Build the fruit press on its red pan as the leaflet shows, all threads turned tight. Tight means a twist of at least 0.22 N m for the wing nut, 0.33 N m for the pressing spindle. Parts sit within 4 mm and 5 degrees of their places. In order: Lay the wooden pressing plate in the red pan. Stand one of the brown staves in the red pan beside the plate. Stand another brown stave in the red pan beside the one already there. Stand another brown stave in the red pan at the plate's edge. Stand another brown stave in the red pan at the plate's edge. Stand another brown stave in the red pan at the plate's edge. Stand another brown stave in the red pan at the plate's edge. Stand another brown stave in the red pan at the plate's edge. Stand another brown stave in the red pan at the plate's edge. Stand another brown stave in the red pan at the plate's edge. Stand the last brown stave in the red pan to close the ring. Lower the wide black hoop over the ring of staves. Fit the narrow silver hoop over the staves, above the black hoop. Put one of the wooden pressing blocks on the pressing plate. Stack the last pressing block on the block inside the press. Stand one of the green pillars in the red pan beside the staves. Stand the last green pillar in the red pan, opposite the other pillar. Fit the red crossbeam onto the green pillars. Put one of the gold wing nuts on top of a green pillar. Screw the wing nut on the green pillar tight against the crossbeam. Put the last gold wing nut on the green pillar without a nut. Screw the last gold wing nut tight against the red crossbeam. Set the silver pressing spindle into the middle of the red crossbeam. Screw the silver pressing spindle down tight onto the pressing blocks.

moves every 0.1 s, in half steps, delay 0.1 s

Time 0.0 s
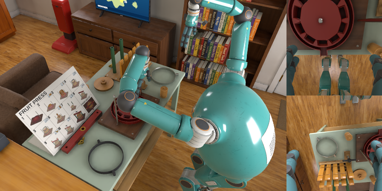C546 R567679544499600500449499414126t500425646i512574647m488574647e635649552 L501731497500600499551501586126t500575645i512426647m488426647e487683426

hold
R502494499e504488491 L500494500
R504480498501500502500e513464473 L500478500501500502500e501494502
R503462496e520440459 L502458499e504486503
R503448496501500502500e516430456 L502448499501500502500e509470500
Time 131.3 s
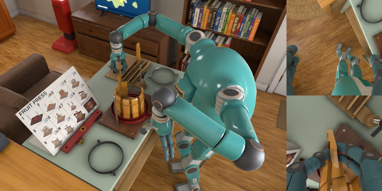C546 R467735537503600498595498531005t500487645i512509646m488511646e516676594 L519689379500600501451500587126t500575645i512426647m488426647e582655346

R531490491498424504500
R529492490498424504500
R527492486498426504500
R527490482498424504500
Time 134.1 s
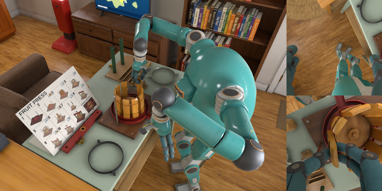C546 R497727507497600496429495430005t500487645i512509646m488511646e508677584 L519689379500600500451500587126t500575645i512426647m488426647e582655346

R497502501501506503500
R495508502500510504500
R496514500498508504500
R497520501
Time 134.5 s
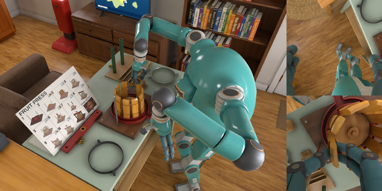C546 R496728507495600496426494433005t500487645i512509646m488511646e508677584 L519689379500600501451500587126t500575645i512426647m488426647e582655346

R500522500
R502522501
R500522500
R500522500
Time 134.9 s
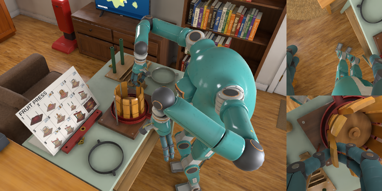C546 R496733508494600496425493434005t500487645i512509646m488511646e509680585 L519689379500600501451500587126t500575645i512426647m488426647e582655346

R500522500
R500522500
hold
R500504500
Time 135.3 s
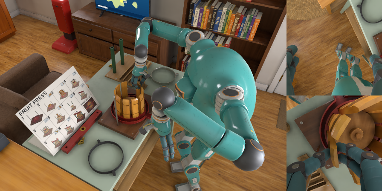C546 R496738508494600496425493434005t500487645i512509646m488511646e509682585 L519689379500600501451500587126t500575645i512426647m488426647e582655346

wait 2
R500500500t500513494i500489496m500489496
R500502500t500501500i500499500m500499500
Rt500499500i500501500m500501500
Rt500498500i500503500m500503500
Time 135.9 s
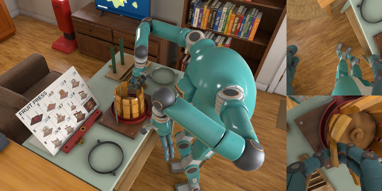C546 R496738508494600496425493434008t500486645i512510647m488512646e509683585 L519689379500600501451500587126t500575645i512426647m488426647e582655346

Rt500497499i500503499m500504499
Rt500494500i500508500m500506500
Rt500494500
Rt500497501
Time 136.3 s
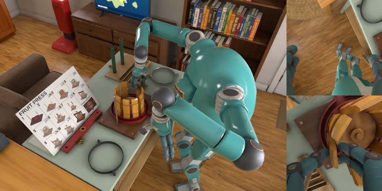C546 R496738508494600496425493434018t500481645i512516646m488517646e509683585 L519689379500600501451500587126t500575645i512426647m488426647e582655346

Rm500502500
R500496500t500496500i500505500m500505500
R500476500t500495500i500506500m500506500
R500452500500504500500
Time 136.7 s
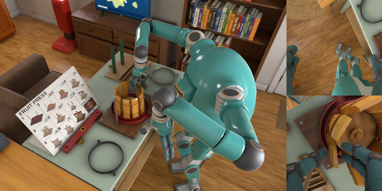C546 R496737508494600496425493434026t500477645i512521647m488521646e509683585 L519689379500600501451500587126t500575645i512426647m488426647e582655346

R500436500501518498500
R500428500499536497500t500499500
R498422499497554496500
R495420506497568496500e505450498
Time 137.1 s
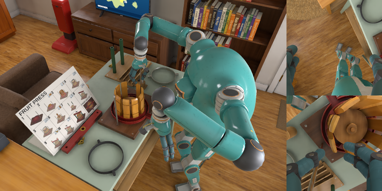C546 R496723508494600496414493449033t500474645i512525647m488525646e508676584 L519689379500600501451500587126t500575645i512426647m488426647e582655346

R483432525498574495500e516454512
R472448544496576494500e528468529
R464474560495578496500e534482539
R458494568497576496500e537492543
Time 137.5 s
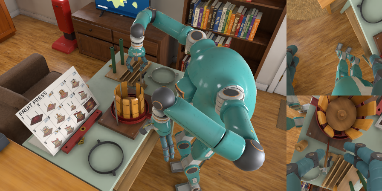C546 R492709514496600496400496503033t500474645i512525647m488525646e512667587 L519689379500600501451500587126t500575645i512426647m488426647e582655346

R456508572498576495500e536500540
R457510570498574495500e534498535
R462516573500576496500e535498533
R468518575500576496500
